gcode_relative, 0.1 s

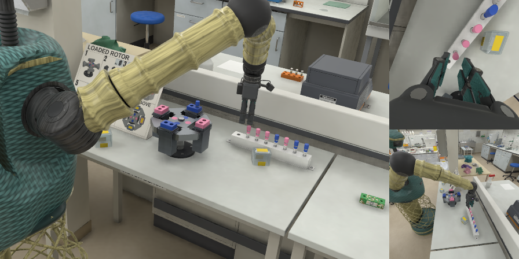R 818 -254 127, 0 0 -100, -85 -53 0, 30. Base. Camera -518 -1110 881, 68 56 -46, 66 -74 7

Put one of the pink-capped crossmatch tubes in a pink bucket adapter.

G4 P0
